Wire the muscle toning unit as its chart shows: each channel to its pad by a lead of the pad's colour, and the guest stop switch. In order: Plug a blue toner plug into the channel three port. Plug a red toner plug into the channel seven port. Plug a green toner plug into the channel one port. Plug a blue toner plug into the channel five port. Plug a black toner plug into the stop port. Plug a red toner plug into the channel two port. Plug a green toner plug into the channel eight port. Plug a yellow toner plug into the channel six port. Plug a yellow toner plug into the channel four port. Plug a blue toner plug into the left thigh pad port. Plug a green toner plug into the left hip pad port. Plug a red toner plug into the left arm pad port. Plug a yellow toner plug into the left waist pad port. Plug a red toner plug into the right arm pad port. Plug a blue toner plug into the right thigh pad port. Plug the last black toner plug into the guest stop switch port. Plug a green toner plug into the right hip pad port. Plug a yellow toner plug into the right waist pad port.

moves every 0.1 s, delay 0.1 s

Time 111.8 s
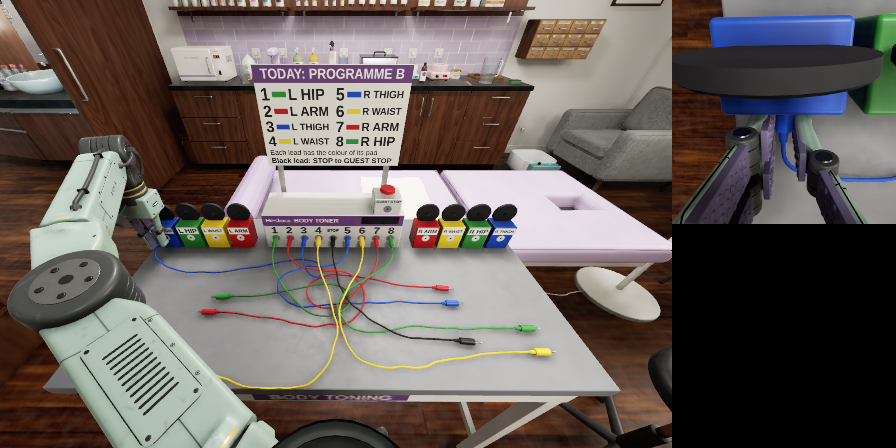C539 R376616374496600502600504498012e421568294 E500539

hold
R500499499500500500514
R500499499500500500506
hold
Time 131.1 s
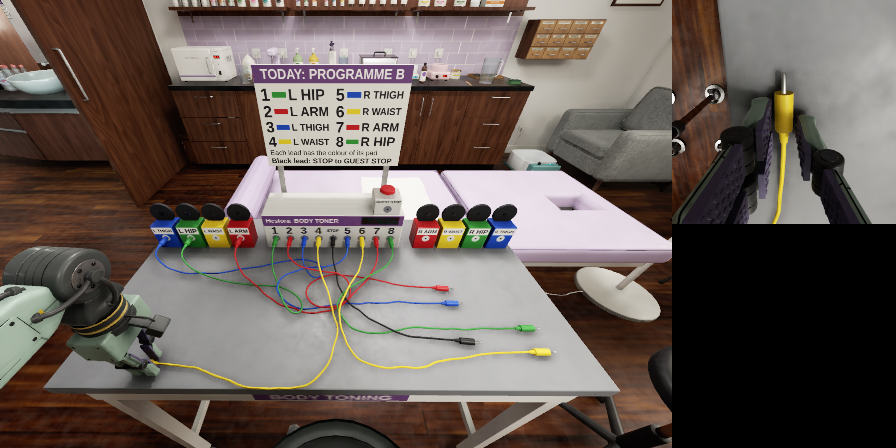C539 R409625301497600500501500600015e416565211 E500539

hold
hold
hold
hold
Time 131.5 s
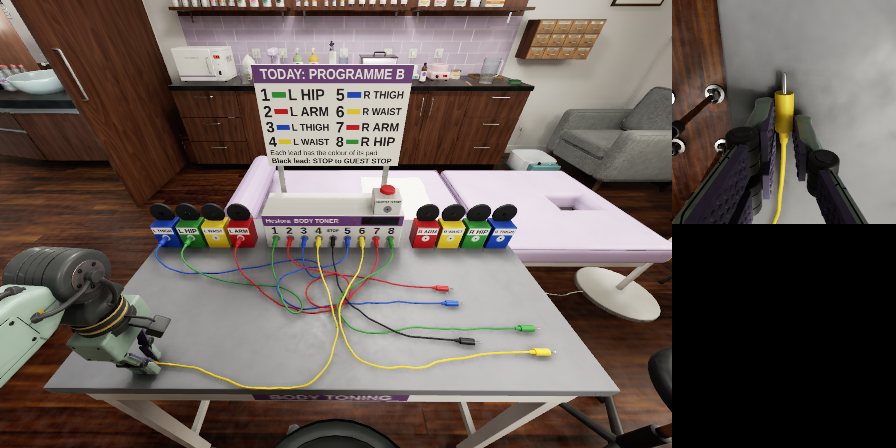C539 R409625301497600500501500600012e416564211 E500539

hold
R500489501500503500500
R500478503500508500500
R500470512500520500500
R501469524500531500500e493492524
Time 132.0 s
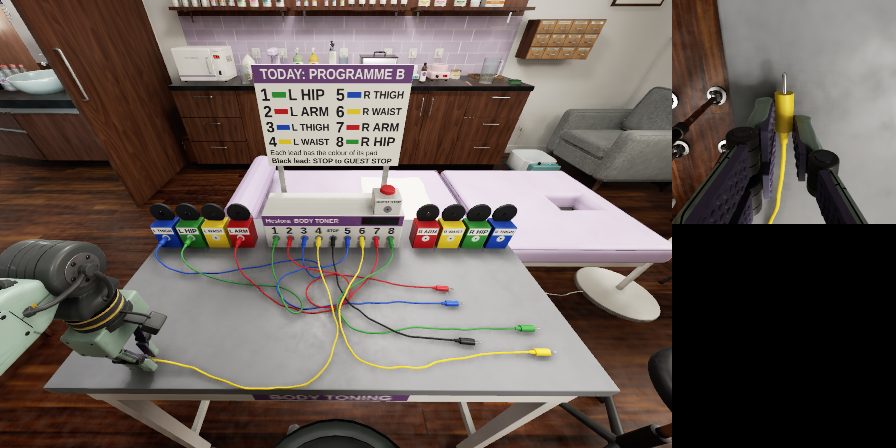C539 R409620301496600500506500600012e417563211 E500539

R502474540500536500500e488494540
R503482551500537500500e486497551
R503491558500537500500e487501558
R503497560500537500500e490505559
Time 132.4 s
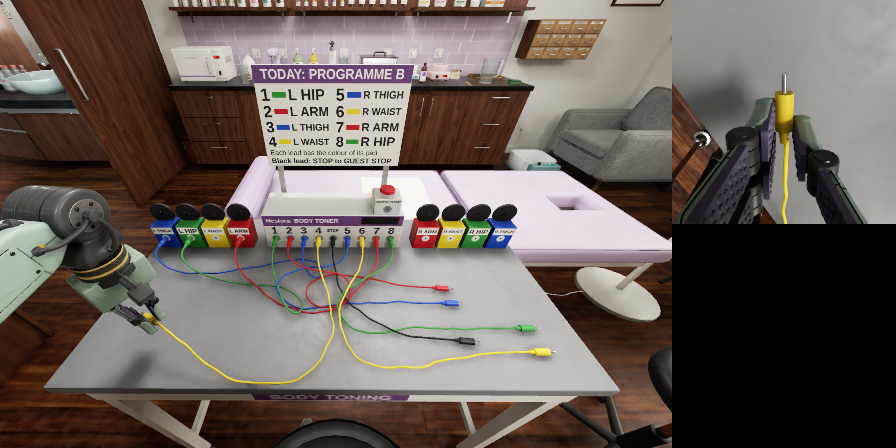C539 R409609317498600501553500585012e412561226 E500539

R503501561500538500500e494507560
R503503560501538500500e498507559
R503506560501538501500e502509557
R503508556501535501500e506508555
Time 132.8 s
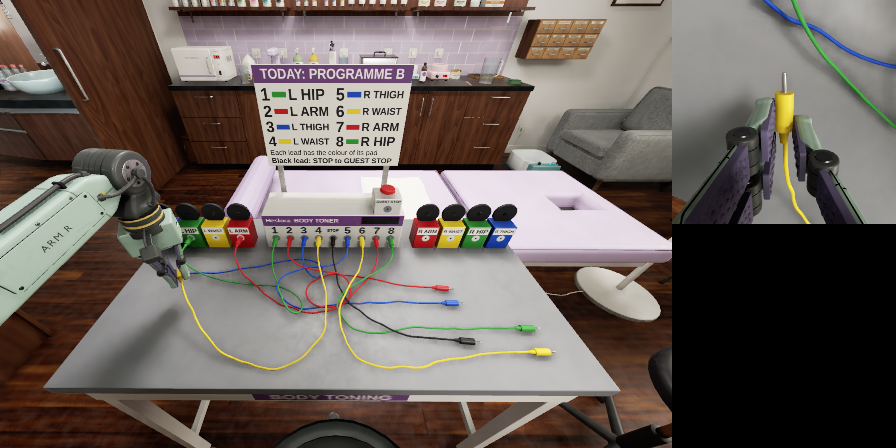C539 R411609345500600501592499538012e409564258 E500539

R502512550501529501500e508509548
R501514543501522501500e508511539
R500515530501512501500e506510526
R500513520e505505517
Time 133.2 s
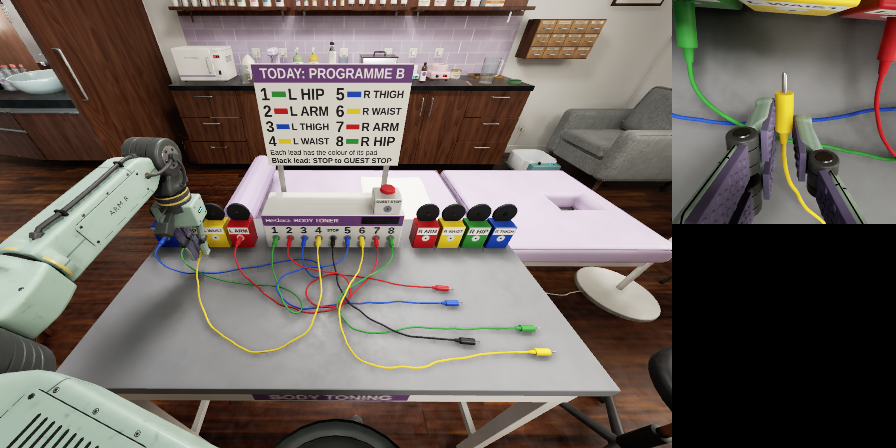C539 R412614365500600501600500500012e413568276 E500539

R499508509
hold
hold
hold
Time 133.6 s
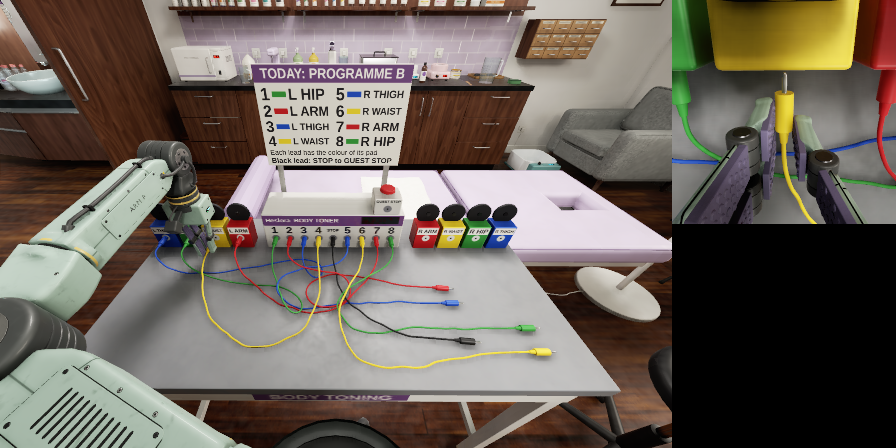C539 R412616368500600502600500499012e413568278 E500539

hold
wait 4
R500500503
R500500506
R500501509
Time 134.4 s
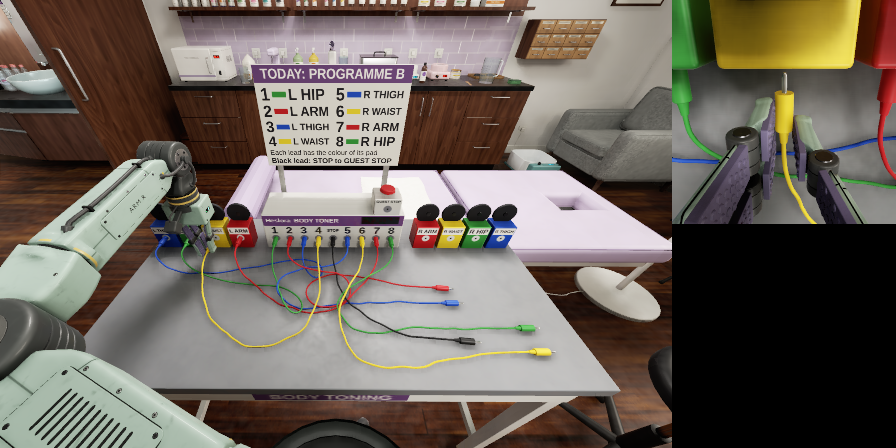C539 R411616369500600502600500499012e413568278 E500539

R500501511
R500500514
R500500516
R500500513
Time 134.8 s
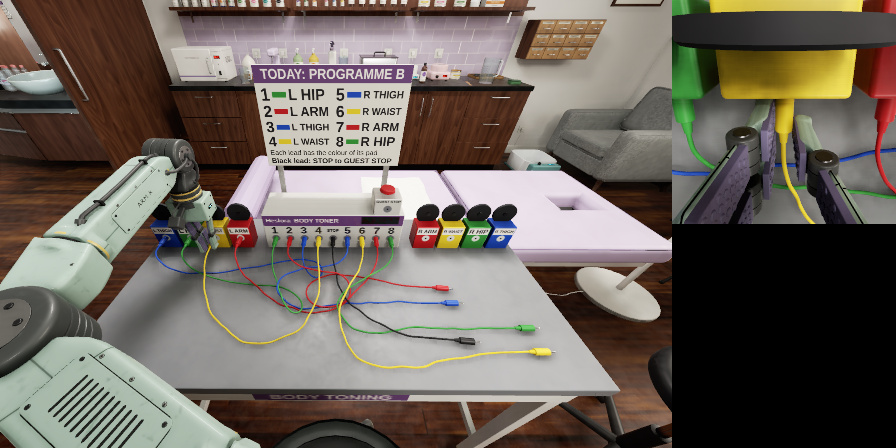C539 R411616373500600501600500499012e416568284 E500539

hold
hold
R500500502
R500500498
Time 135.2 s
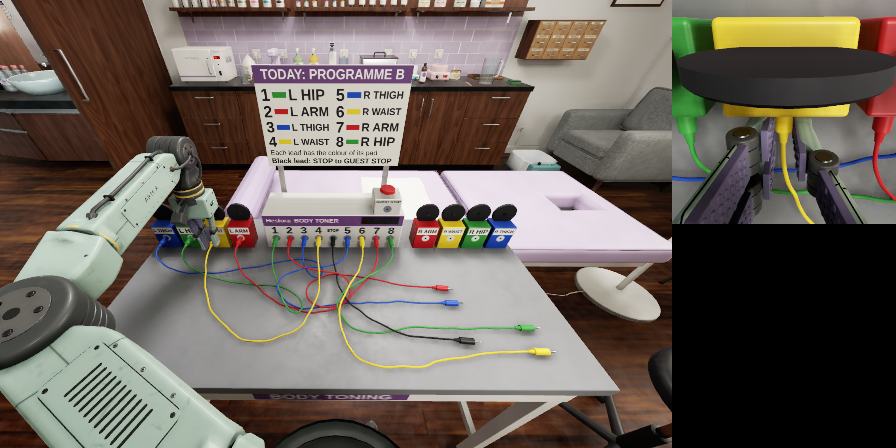C539 R411616375500600500600500499012e416568286 E500539

R500500498
R500500498
hold
hold
R500500499500500500514
